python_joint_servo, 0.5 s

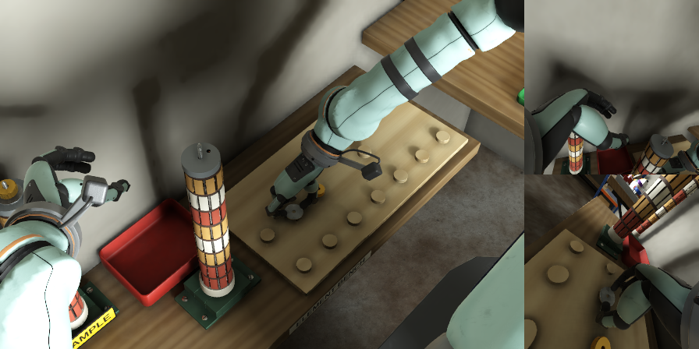R joints 66 46 -97 85 99 -20 -23, 463 -111 16, 0 0 -100, 34 94 0, 14, tips 14 20 91, 14 56 92, 6 37 54. L joints 27 45 4 126 91 -86 91, 469 181 381, 8 -81 -57, -100 -9 -1, 40, tips 13 -13 104, 18 -65 105, 4 -66 105. Torso joints 266. Base. Camera 32 378 949, 44 -43 -79, -71 -70 -2
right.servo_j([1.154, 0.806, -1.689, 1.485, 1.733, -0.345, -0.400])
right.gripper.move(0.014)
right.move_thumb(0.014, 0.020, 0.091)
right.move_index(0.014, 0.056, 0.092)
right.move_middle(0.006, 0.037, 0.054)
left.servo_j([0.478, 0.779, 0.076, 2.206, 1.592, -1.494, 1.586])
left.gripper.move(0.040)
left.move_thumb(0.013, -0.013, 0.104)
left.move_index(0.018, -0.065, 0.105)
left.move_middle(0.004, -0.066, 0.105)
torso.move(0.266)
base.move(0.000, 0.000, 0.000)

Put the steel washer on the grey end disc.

right.servo_j([1.213, 0.851, -1.708, 1.565, 1.687, -0.358, -0.299])
right.gripper.move(0.000)
right.move_thumb(0.014, 0.024, 0.089)
right.move_index(0.015, 0.047, 0.088)
right.move_middle(0.006, 0.038, 0.053)
left.move_thumb(0.012, -0.013, 0.104)
